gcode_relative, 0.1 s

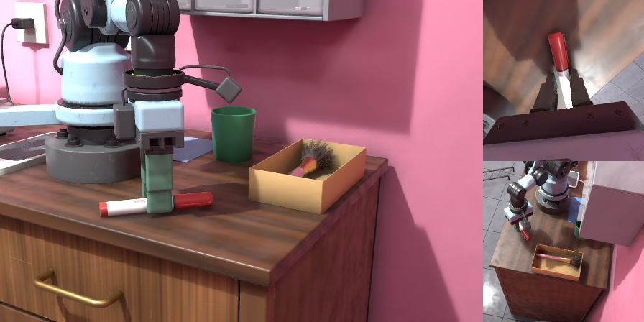R 195 51 797, 0 0 -100, 100 1 0, 25. Camera 854 -50 1042, -91 29 -29, 29 96 2

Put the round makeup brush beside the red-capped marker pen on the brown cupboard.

G4 P0
